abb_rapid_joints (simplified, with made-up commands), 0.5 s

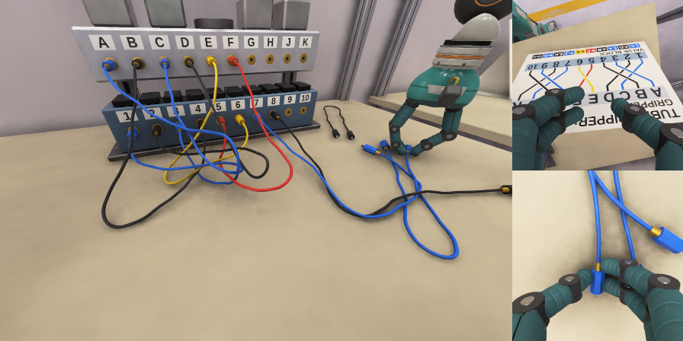R joints 88 93 -103 104 98 -59 -14, 399 -446 16, 0 0 -100, 77 64 0, 7, tips 0 -13 145, 12 10 146, -12 11 146. L joints 88 118 -46 109 122 -115 -83, 264 454 362, -1 1 -100, 30 95 1, 27, tips 0 22 146, 12 -21 147, -12 -21 147. Torso joints 477. Base. Head -20 35. Camera 190 -30 197, 77 -28 -58, -34 -94 0
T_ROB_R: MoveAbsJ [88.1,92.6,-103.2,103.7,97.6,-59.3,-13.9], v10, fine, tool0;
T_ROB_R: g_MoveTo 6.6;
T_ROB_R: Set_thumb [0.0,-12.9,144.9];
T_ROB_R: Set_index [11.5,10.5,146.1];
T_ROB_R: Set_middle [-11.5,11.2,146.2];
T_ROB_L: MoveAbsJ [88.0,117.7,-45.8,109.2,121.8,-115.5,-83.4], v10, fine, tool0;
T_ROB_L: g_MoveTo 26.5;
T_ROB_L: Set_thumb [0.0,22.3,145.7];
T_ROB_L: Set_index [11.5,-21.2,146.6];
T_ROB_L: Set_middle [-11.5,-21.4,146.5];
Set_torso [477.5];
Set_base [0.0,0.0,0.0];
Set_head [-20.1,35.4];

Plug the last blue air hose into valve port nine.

T_ROB_R: MoveAbsJ [91.7,96.0,-99.4,103.0,101.2,-66.9,-21.4], v150, fine, tool0;
T_ROB_R: g_MoveTo 0.1;
T_ROB_R: Set_thumb [0.0,5.7,136.4];
T_ROB_R: Set_index [11.5,-2.2,140.5];
T_ROB_R: Set_middle [-11.5,-3.0,140.2];
T_ROB_L: MoveAbsJ [88.1,117.6,-45.7,109.2,121.8,-115.5,-83.3], v10, fine, tool0;
T_ROB_L: g_MoveTo 26.6;
T_ROB_L: Set_thumb [0.0,21.6,145.6];
T_ROB_L: Set_index [11.5,-20.6,146.5];
T_ROB_L: Set_middle [-11.5,-21.5,146.5];
